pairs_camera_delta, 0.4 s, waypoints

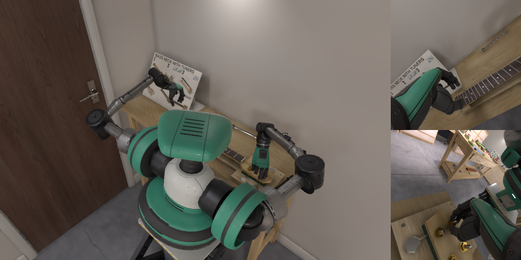R 307 208 1241, -2 76 66, -17 64 -75, 11, tips 14 33 124, 24 59 125, 7 58 125, -10 40 62, -21 40 56. L -100 -148 1410, -1 76 65, -68 47 -56, 33, tips 15 -23 124, 23 -71 125, 6 -71 125, -10 -40 66, -21 -39 60. Base. Camera 1890, 0 -76 -65

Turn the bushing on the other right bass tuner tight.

R: position x=+2 y=+1 z=+2 rotation rx=+0.0 ry=+40.6 rz=+35.1 grip=-11 thumb thumb_x=+2 thumb_y=+12 thumb_z=-3 index index_x=-2 index_y=-7 index_z=-2 middle middle_x=-1 middle_y=-7 middle_z=-3 ring ring_x=+0 ring_y=+0 ring_z=-5 little little_x=+0 little_y=+1 little_z=-3 | L: position x=+0 y=+0 z=+0 rotation rx=+0.0 ry=+0.4 rz=+0.4 grip=+1 thumb thumb_x=+0 thumb_y=+1 thumb_z=+0 index index_x=+0 index_y=+0 index_z=-1 middle middle_x=+0 middle_y=+0 middle_z=+0 ring ring_x=+0 ring_y=+0 ring_z=+0 little little_x=+0 little_y=+0 little_z=+0 | base forward=+0 left=+1 turn_left=+0.0
